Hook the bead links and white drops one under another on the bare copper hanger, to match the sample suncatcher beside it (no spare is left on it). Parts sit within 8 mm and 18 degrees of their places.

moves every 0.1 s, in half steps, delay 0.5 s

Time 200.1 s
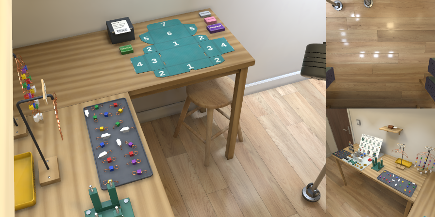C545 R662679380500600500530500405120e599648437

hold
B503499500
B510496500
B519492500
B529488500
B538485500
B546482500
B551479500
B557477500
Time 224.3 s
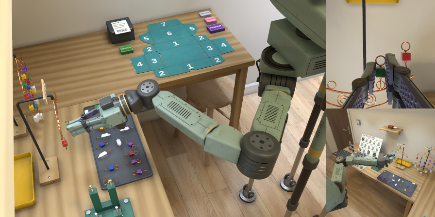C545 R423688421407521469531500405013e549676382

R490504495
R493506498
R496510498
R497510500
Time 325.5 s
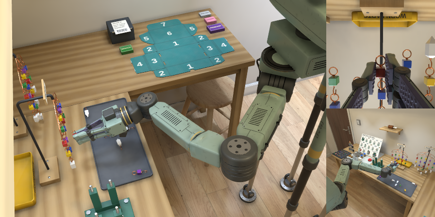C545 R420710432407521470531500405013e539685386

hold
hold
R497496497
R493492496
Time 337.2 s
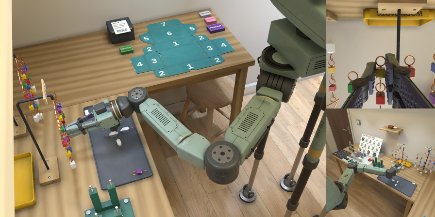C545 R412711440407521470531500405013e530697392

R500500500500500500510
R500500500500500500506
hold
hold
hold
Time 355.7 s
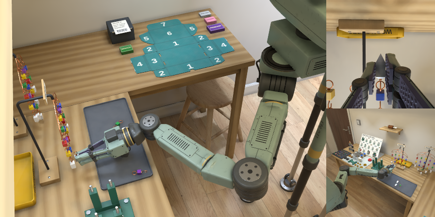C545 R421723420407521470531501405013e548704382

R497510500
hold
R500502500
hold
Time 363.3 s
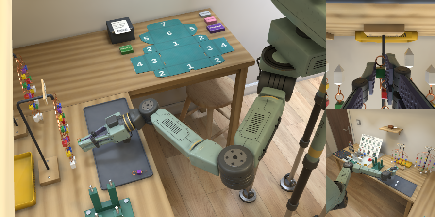C545 R421722433408524470531500405013e539695386

R496496496
R493490493500502500500
R487490493
R485492492
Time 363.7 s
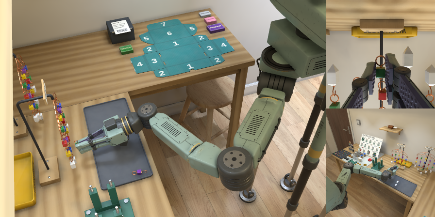C545 R419723432407521469532500405013e538697386

R486496494
R487500495
R489504497
R492508497
R496510498
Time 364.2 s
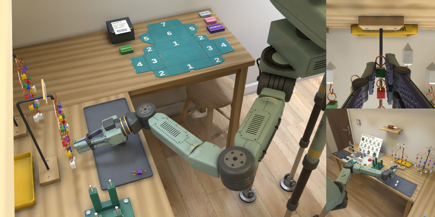C545 R418721431407521470531500405013e538696386

R497510500e500502500
Re500498500
hold
hold
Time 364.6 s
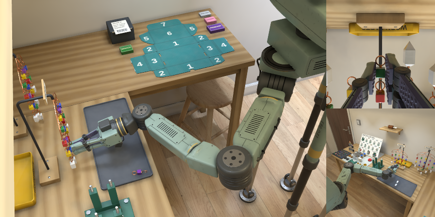C545 R415721430407521470531500405013e537696386

hold
R500500500500500500510
R500500500500500500506
hold
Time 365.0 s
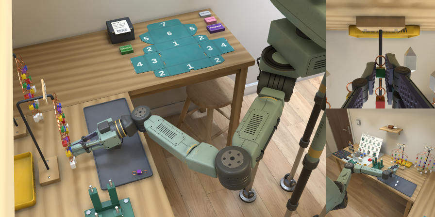C545 R414723429407521470531500405013e537697387

hold
R501500501
hold
R508500503
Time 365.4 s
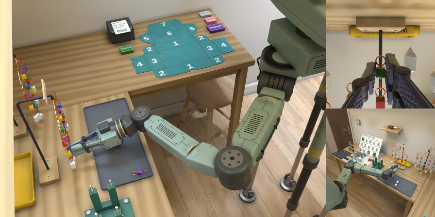C545 R414723429407521470531500405016e537697387

R520500506501500499500
R528500512504500493500
R531500518506500483500
R533502526509500466500e493452501
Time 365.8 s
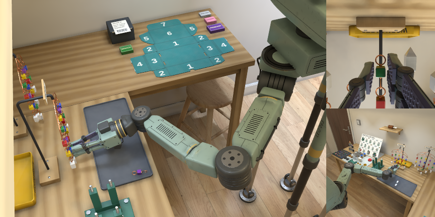C545 R414723430407521470531500405019e537697387

R537504536516500450500
R540508545519500435500
R534512548520500428500e460428530
R530508549522500427500e449442540
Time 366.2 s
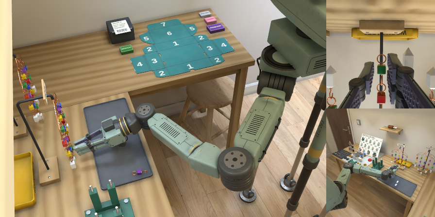C545 R419723432408525471531501405019e539697386

R528506550523500426500e439466549
R528510548523500429500e436482555
R527516549523500426500e433492563
R525514547523498429500
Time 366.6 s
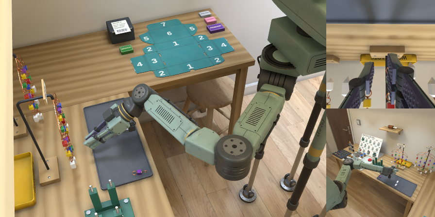C545 R427724439424561476531500405019e536686387

R525512547522498433500
R524518540520498443500
R520522533514496457500
R514522520506496475500
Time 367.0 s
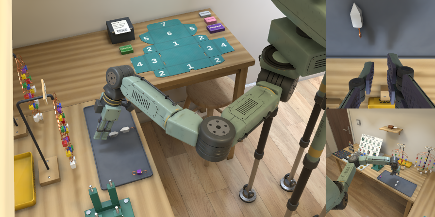C545 R433727450467594489531500405019e524677397

R507518510502498490500
R501514501500500497500
R500510500
R500506500
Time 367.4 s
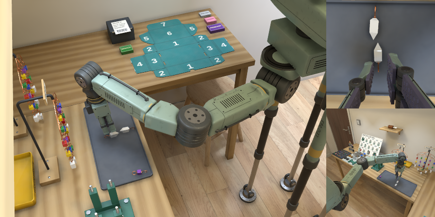C545 R438730460515599506533501405019e508681414

hold
hold
R499500499
hold
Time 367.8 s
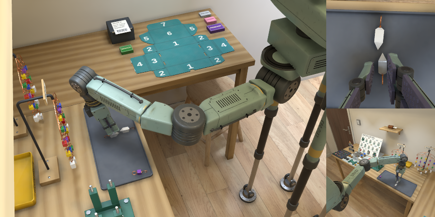C545 R439733461520598507533500406019e507683415

R500506497
R502512496501498501500
R500518494
R500522497e500502497
R500520500e501502499
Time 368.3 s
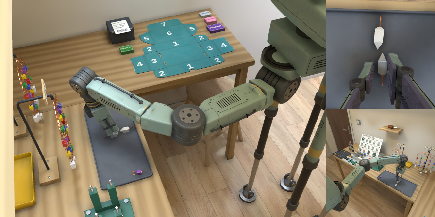C545 R439734461520598507533500406019e507684415

R500514500
R499508499
hold
hold
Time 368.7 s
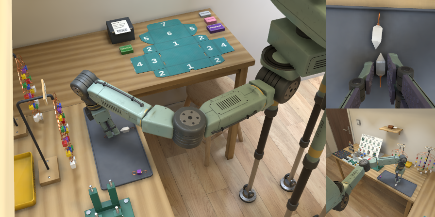C545 R439737460519598507534501406019e507685414

hold
R501500501500500500491
hold
R500500500
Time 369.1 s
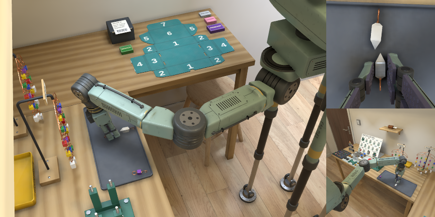C545 R439739460519598507534500406019e508686414

hold
R500500500500500500495
hold
R500498500
hold
R500490500
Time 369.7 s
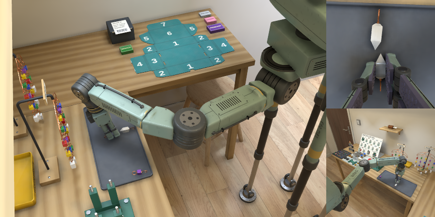C545 R439739460519598507534501406014e508686414

R499478499
R494468497497500506500
R489466491494502517500
R482472484489504532500
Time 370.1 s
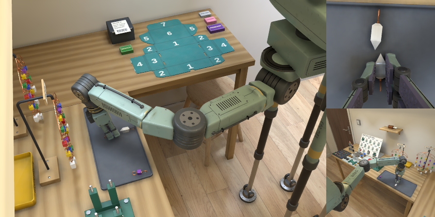C545 R439739460519598507534500406013e508686414

R477476478484504550500e544468448
R471480475480502563500
R471484472477502569500
R468486472478502570500
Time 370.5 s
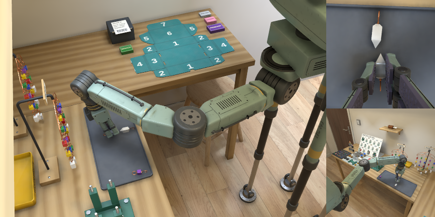C545 R439735460517598507534500406013e508684414

R468488472478500570500
R468488472478500570500e539508463
R467490474477500571500e529516473
R464490473478500573500e522538477
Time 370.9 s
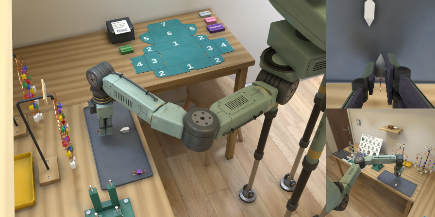C545 R434730455483598494532500405013e516678405

R463492472478500570500e510554488
R467492476481500559500e503554494
R471494481486500543500e499546499
R479496487491500528500
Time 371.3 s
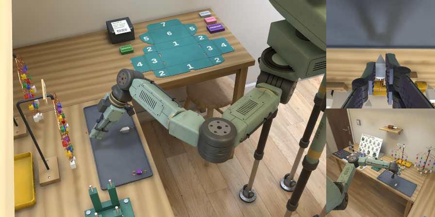C545 R427727449438575479531500405013e526678395

R486500491
R490500495
R494498497
hold
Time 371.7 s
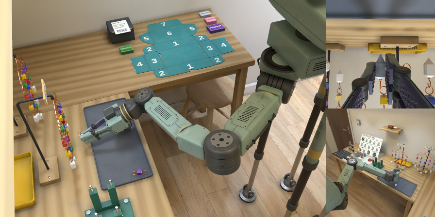C545 R420725444410534471531500405013e529687392

R499500499
hold
hold
R496496498
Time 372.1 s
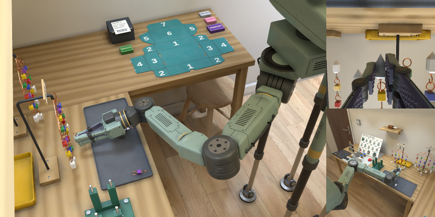C545 R416725442407521470531500405013e529691392

R493492496
R489490494
R486492494
R486496494500500503500
R487500495
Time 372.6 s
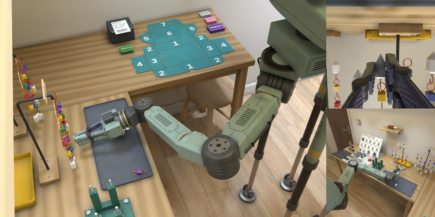C545 R416725442407521470531500405013e529691392

R489504497e493494504
R492506500e493496507
R496508498
R499510499
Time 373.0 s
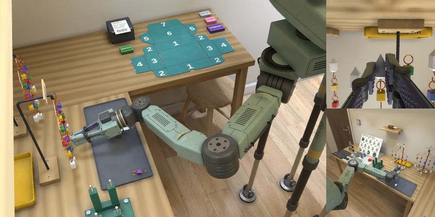C545 R413723440407521470531500405013e528691392

R499508499
hold
R500500500
hold
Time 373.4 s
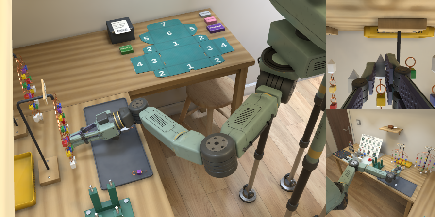C545 R411724440407520470531500405013e527690393

R500500500500500500510
R500500500500500500506
hold
hold
hold
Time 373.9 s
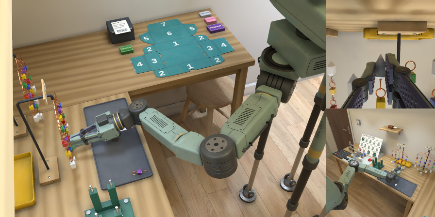C545 R411725440407520470531500405013e527691393

hold
R504500502
R511500503
R518500505499498499500
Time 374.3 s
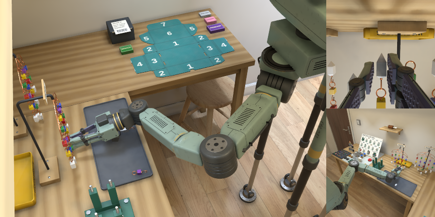C545 R411725440407520470531500405019e527691393

R520500506499498496500
R520500509496498493500
R522500512489496486500
R526500516481494474500
R528498518472492458500e465424536
R525500518461492446500
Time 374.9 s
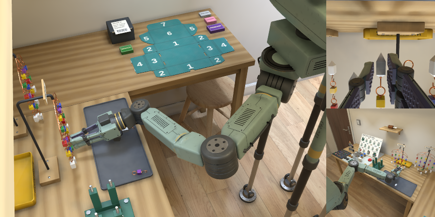C545 R413725440407520469532500405019e528692393

R523500522450496435500
R526500525441500426500e447422578
R529502528439510423500e451430585
R529502528437518422500e458446581
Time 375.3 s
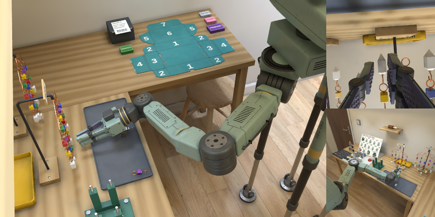C545 R419725443412531463534485407019e524682396

R529504525439526423500e467456575
R529504525441534423500
R532504525446544425500
R533506524450550426500
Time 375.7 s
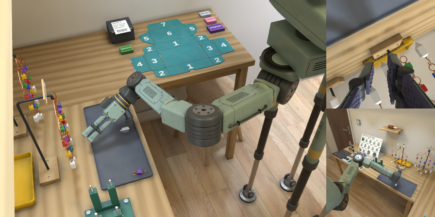C545 R424725447430550449520445419019e516670407

R532506522455556429500e500492506
R532504522461564430500e506498489
R532506519469568433500e515502469
R533504521475574436500e521516450
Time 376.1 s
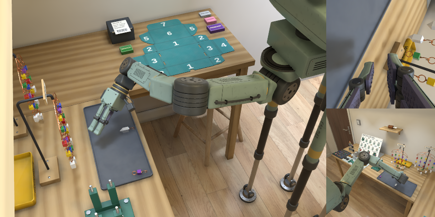C545 R430726453450557435467418454019e508660423

R533504518483578439500e532518437
R532504517489582442500e537522432
R532502517494584450500e546516429
R529502516498580460500e549504438
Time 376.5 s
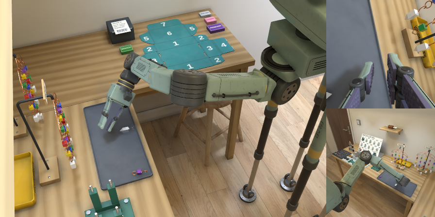C545 R438727459454562436415448511019e509657423

R528502515501572472500e548502446
R526504514502562482500e545506452
R521506511502546490500
R515508508500534494500
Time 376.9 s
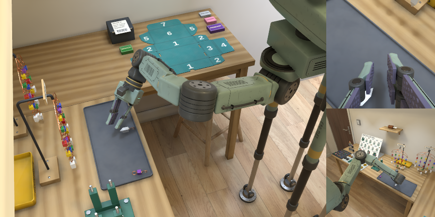C545 R444728462453575454420485558019e514660413

R508512506500522497500
R506514503500510500500
R504512502500504500500
R500510500
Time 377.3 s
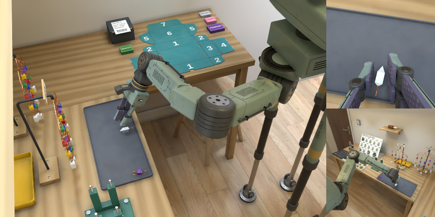C545 R451729466452586481463500593019e526662400

R499508499
R500506500
R500504500
R500502500
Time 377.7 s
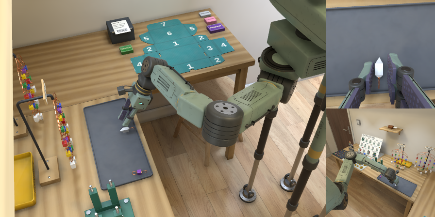C545 R453731467451587488476500597019e528664397

hold
hold
R501506499
R500512497
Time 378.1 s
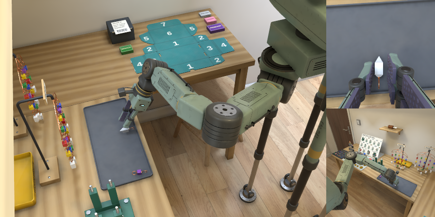C545 R453732467452587488477500597019e528664397

R500518497
R500522497503498500500
R501520499
R500514497500500500500
R500508500
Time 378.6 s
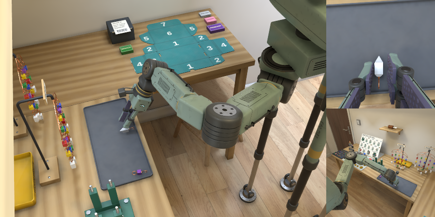C545 R453733467452587488477500597019e528665397

hold
hold
hold
R500498500500500500490
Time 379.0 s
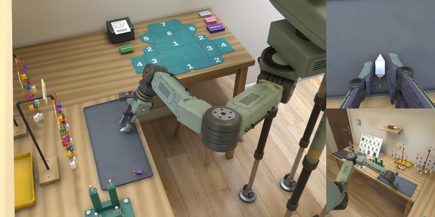C545 R453738466452587488476499597019e527668396

hold
R500500500
hold
hold
hold
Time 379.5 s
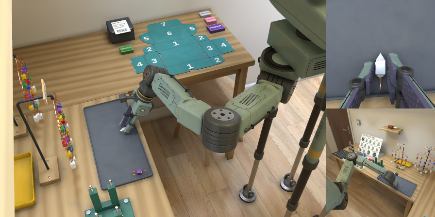C545 R453738466452587488476500597019e527668397

R500500500500500500496
R500500500500500500504
hold
hold
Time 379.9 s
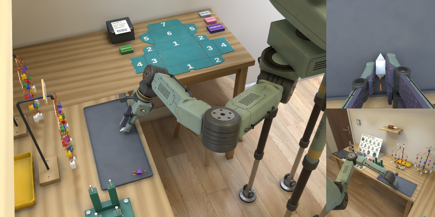C545 R453738466452587488476500597013e527668397

R500492500
R500482500
R499476499500498500500
R497478497500496500500e503482503
R495480494500490500500
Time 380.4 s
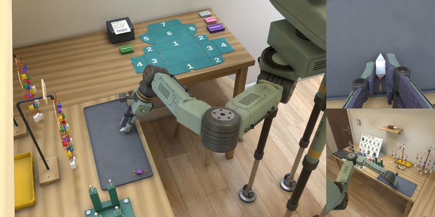C545 R453738466452587488476500597013e527668397

R490484493500480500500
R486490488500466500500
R479496484500452500500
R475498479499438501500
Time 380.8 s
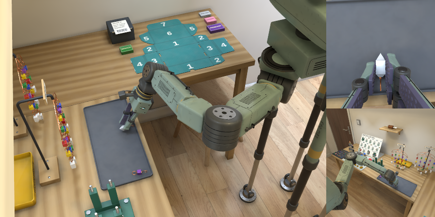C545 R453734466452587488475500597013e528666397

R471500478499428501500e449498557
R470500476498422504500e452496559
R470498474498416510500e453504558
R470498474498416521500e460514548
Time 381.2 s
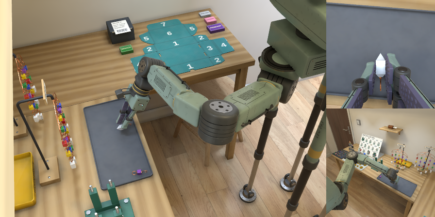C545 R450731464456587477453499588013e523664401

R470500474499416534500e469514540
R471502472501416545500e478514529
R471500472507418554500e485514517
R471500469512420560500
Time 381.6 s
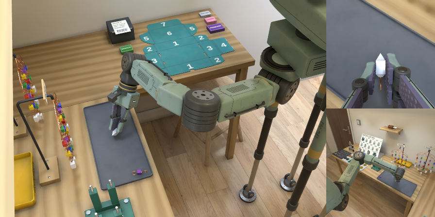C545 R444731459471586458416498555013e515663410

R471498469519422564500
R474498470526428566500
R474498470533434567500e521522458
R474500470540440569500e533524444
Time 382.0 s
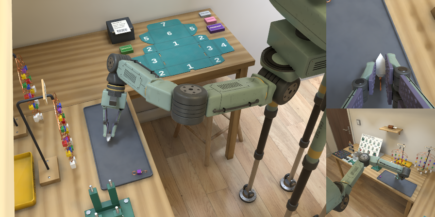C545 R438731453480580443404473496013e508666419

R477500467546444572500e543532435
R477500467552452572500
R477500467553460574500
R480500470550470571500
